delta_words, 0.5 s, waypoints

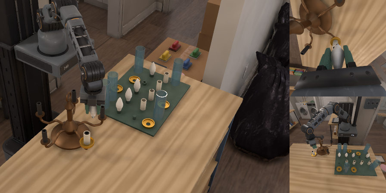R -116 1021 1115, 0 100 0, 100 0 0, 33. Base. Camera 1259, 6 64 76, 100 -9 0

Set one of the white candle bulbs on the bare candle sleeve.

R left 22 down 31 near 45 ccw 10 close 3 B500500500
